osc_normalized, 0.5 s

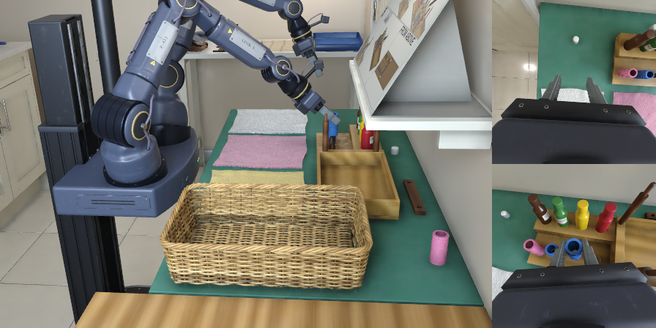R 566 134 108, 71 19 -68, 27 -96 1, 30. L 522 433 174, 42 0 -91, 0 -100 0, 49. Base. Camera 523 -1398 611, -13 91 -39, 99 12 -4

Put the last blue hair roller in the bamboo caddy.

[-0.003, -0.001, -0.093, 0.000, 0.000, 0.000, 0.52, 0.000, 0.000, 0.000, 0.000, 0.000, 0.000, 0.10, 0.000, 0.000, 0.000]
